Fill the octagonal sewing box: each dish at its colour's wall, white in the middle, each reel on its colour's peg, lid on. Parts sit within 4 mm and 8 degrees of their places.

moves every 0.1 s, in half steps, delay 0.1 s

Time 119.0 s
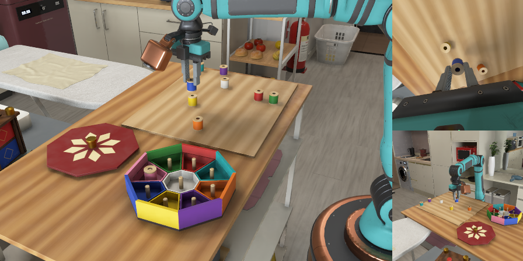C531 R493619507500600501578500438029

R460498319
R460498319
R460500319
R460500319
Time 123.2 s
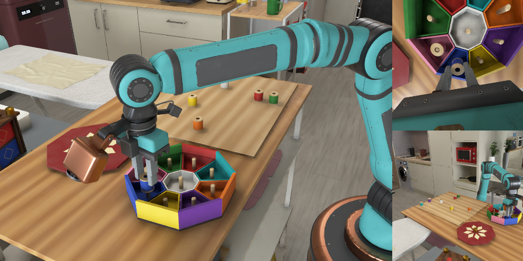C531 R470633413500600500578500438029

R504528500
R502518500500500500510
R502506500500500500507
hold
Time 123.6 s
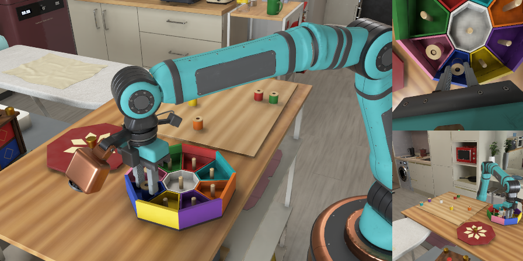C531 R470638413500600500578500438036

hold
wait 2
R504490502
R504480502
R504468502
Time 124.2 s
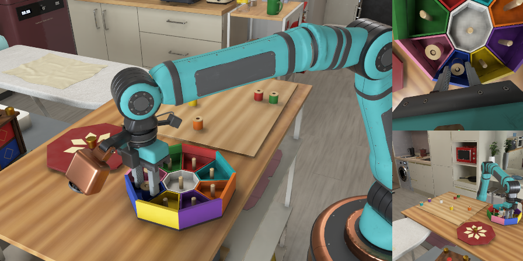C531 R470637413500600500578500438036

R504460504
R505450516
R509446539500500500507
R519448579
